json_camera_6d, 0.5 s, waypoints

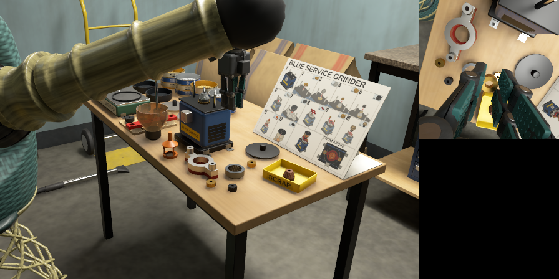R 67 -112 1219, -2 91 40, 74 -26 62, 20. Base. Camera 611, 2 -91 -41
{"arm": {"position": [0.067, -0.112, 1.219], "rotation": [-0.669, -0.312, 0.675, 0.743, -0.258, 0.617], "gripper": 0.020}, "base": [0.000, 0.000, 0.000]}

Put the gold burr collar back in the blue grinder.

{"arm": {"position": [0.005, -0.217, 1.304], "rotation": [-0.608, -0.336, 0.719, 0.793, -0.231, 0.563], "gripper": 0.016}, "base": [0.000, 0.000, 0.000]}
